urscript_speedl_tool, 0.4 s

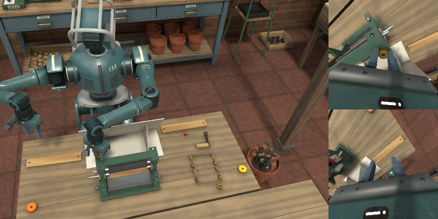R -529 1057 821, 0 100 0, -96 0 29, 46. L -240 1129 766, -1 100 1, -85 -1 53, 26. Base. Camera 1372, 4 73 69, 100 -5 0

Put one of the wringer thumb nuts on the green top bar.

speedl(in_tool([0.000, 0.000, 0.000, 0.00, 0.00, 0.00]), a=5) # right
rq_move(149) # right
speedl(in_tool([-0.002, 0.003, 0.000, -0.01, -0.01, -0.24]), a=5) # left
rq_move(201) # left
set_base([0.000, 0.000, 0.000])
